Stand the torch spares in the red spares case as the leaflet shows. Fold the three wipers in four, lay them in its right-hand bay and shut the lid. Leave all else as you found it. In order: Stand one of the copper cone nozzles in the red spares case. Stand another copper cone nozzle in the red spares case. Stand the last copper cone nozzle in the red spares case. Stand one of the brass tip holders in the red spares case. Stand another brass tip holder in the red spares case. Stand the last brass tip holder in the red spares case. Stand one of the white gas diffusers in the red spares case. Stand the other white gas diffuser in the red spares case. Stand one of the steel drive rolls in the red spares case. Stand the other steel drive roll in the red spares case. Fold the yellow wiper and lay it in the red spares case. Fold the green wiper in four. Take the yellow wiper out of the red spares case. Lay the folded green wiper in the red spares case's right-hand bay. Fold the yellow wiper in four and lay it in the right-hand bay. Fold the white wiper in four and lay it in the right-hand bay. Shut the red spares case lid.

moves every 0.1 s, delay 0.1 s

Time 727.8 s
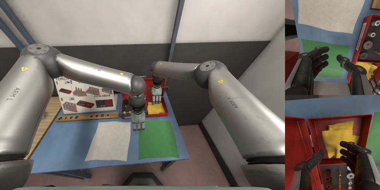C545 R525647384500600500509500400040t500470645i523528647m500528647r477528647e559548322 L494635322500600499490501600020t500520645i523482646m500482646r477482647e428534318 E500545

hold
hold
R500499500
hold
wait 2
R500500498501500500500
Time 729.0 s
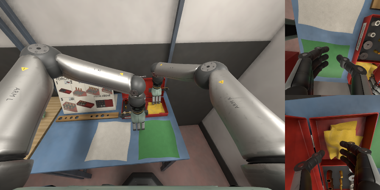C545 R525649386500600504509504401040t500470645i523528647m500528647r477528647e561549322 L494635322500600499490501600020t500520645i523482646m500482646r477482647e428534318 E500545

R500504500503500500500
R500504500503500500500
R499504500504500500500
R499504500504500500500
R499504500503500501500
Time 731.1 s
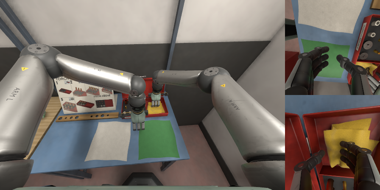C545 R525659387499599514509514401040t500470645i523528647m500528647r477528647e565554322 L494635322500600499490501600020t500520645i523482646m500482646r477482647e428534318 E500545

R500502497498500500500
R500503497497500500500
R500504497497500500500
R500503497498500500500
hold
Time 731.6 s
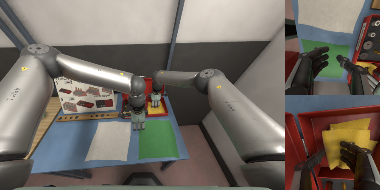C545 R525661386499600509509509401040t500470645i523528647m500528647r477528647e562556322 L494635322500600499490501600020t500520645i523482646m500482646r477482647e428534318 E500545

R501500498
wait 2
Rt500501500i500499500
R500499499499500499500t500504500i500496500m500496500r500496500
Rt500506500i500495500m500495500r500495500
R499500499i500495500r500495500
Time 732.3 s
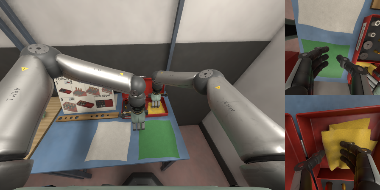C545 R525661386499600508509508401037t500472645i523526647m500526647r477527647e561556323 L494635322500600499490501600020t500520645i523482646m500482646r477482647e427534318 E500545

Rt500506500i500495500m500495500r500495500
R500499499499500500500t500506500i500495500m500495500r500495500
Ri500495500m500495500r500495500
R500499500499500500500t500506500i500495500m500495500r500495500
Rt500506500i500495500m500495500r500495500
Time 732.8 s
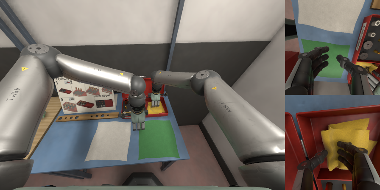C545 R525662386500600507509507401022t500479645i523519647m500519647r477519647e559557323 L494635322500600499490501600020t500520645i523482646m500482646r477482647e428534318 E500545

Ri500494500m500495500r500495500
R500499499499500500500t500506500i500494500m500495500r500495500
Rt500506500i500494500m500495500r500495500
R500500499t500506500i500494500m500495500r500495500
Rt500506500i500494500m500495500r500495500
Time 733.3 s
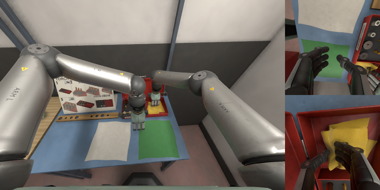C545 R524662387499600505509505401008t500487645i523512647m500512647r477513647e558558322 L494635322500600499490501600020t500520645i523482646m500482646r477482647e428534318 E500545

Rt500506500i500494500m500495500r500495500
Rt500507500i500494500m500494500r500495500
Rt500503499i500494500m500494500r500494500
Ri500493499m500493499r500494499
Rm500492499r500493499
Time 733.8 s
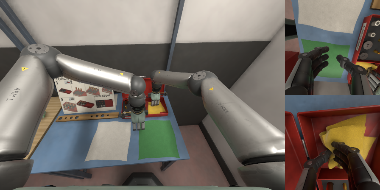C545 R525661387499600505509505401002t500488647i523505648m500509648r477508648e558558323 L494635322500600499490501600020t500520645i523482646m500482646r477482647e428534318 E500545

Rt500506498i500497499m500497499r500498499
Rt500511496i500497498m500496498r500497498
Rt500515494i500495497m500494497r500495497
Rt500517493i500494497m500492497r500493497
hold
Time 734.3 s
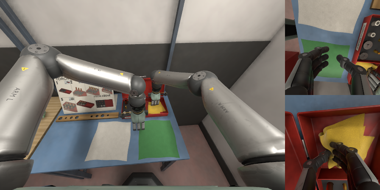C545 R525661387499600505509505401001t500488647i523501646m500507648r477505646e558558323 L494636322500600499490501600020t500520645i523482646m500482646r477482647e428534318 E500545

Rr500495498
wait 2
Rt500515493i500497498m500492496r500497498
R500501497t500506496i500504500m500499498r500504500
Rt500493498i500516501m500511499r500515501
R501500497501501500500t500484499i500524501m500516500r500516501
Rt500482499i500522501m500518500r500519500
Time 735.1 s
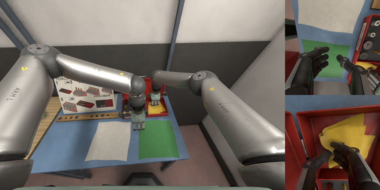C545 R525662387500600506509506401011t500485645i523512646m500515646r477513646e558558322 L494636322500600499490501600020t500520645i523482646m500482646r477482647e428534318 E500545

R500499498501500500500t500486500m500512500r500516500
Rt500493500m500507500r500513500
R500500497501500500500i500503500m500504500r500510500
Ri500502500
R501500497501500500500i500502500
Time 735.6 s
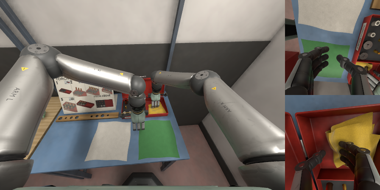C545 R525662386500600507509507401037t500472645i523525647m500527646r477529646e560557323 L494635322500600499490501600020t500520645i523482646m500482646r477482647e428534318 E500545

Ri500502500
R501500498501500500500i500502500r500501501
Rr500500501
Rr500499501
Rm500500501r500498501
Rm500499501r500498501
Ri500499500r500497501
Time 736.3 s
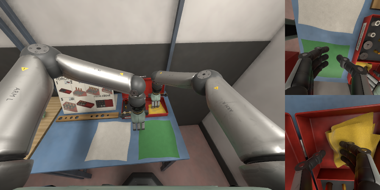C545 R525662386499600508509508401036t500472645i523527646m500526647r477528647e561557323 L494635322500600499490501600020t500520645i523482646m500482646r477482647e428534318 E500545

Rm500499500
Rr500498500
Rr500498500
R500501498
hold
Rr500499500
Rt500503500i500498500m500497500r500497500
R500500499502500500500t500501500i500500501m500499500r500499500
R499500500504500500500t500505499i500498500m500498500r500498500
R499500501504500500500t500502500m500498500r500498500
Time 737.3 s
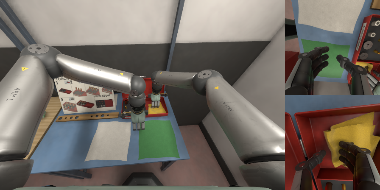C545 R525662386499600510509510401033t500474645i523525647m500524647r477524647e563556323 L494635322500600499490501600020t500520645i523482646m500482646r477482647e428534318 E500545

R499500501504500500500m500499500r500499500
R499500501504500500500t500505499i500497500m500497500r500497500
R499500500504500500500t500501500i500498500m500499500r500499500
R499501500504500500500t500503500i500499500m500499500r500499500
R499500501504500501500t500499500i500499500
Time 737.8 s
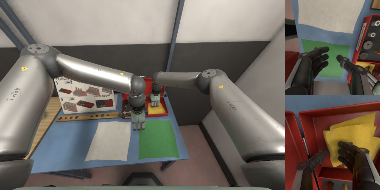C545 R524661387499599517509517402026t500477645i523522646m500521646r477521646e566555322 L494635322500600499490501600020t500520645i523482646m500482646r477482647e428534318 E500545

R499500500504500501500
R499501500504500500500t500499500i500499500
R499501501504500500500
R499501501503500500500r500501501
Rm500501501
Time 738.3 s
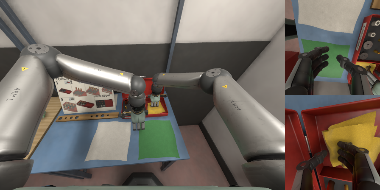C545 R523661389498597524509524403026t500477645i523521646m500521646r477521646e568555322 L494635322500600499490501600020t500520645i523482646m500482646r477482647e428534318 E500545

hold
Ri500500501
Rr500502501
R500500499m500502501
R500498499
R500495498
R501490498499500500500
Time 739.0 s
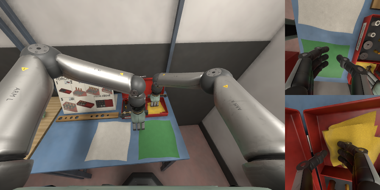C545 R523660388498597524509524403027t500477645i523521647m500522647r477522647e568554322 L494636322500600499490501600020t500520645i523482646m500482646r477482647e428534318 E500545

R502485498498500500500
R503483496496501500500i500500499m500499499r500499499
R506485494494503499500
R508488493492504498500
R509491493490505498500
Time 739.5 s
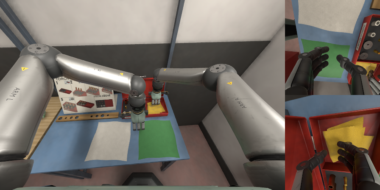C545 R526653386500599515506515401026t500477645i523521646m500521647r477521646e567550322 L494635322500600499490501600020t500520645i523482646m500482646r477482647e427534318 E500545

R510493491489506497500
R511495489489507497500
R512497489490507498500
R514499488490506498500
R515502487490506498500
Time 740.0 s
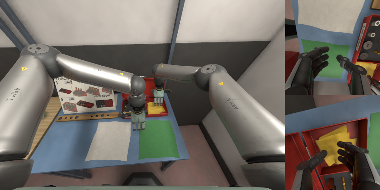C545 R532651381505600494494495400026t500477645i523521646m500521646r477521646e560552323 L494635322500600499490501600020t500520645i523482646m500482646r477482647e428534318 E500545

R514505486490506498500
R514507486490506498500
R513507486491506498500e476518498
R511506487492506499500e478517498
R509504489494504499500e482515497
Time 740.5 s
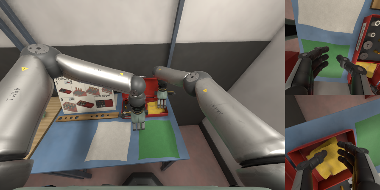C545 R539655375506597476482477404026t500477645i523521646m500521646r477521646e551559322 L494636322500600499490501600020t500520645i523482646m500482646r477482647e428534318 E500545

R507503491496503499500e488511498
R505502493497502499500e492506498
R503500495e494504499
hold
hold
